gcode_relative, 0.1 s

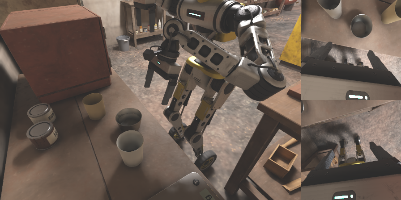R 334 -72 286, 0 0 -100, 0 -100 0, 110. L 459 223 147, 34 0 -94, 0 -100 0, 110. Camera 698 629 484, -37 -69 -62, -87 49 -3

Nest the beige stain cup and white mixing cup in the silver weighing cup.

T2 G91 G1 X17.7 Y-15.0 Z0.3
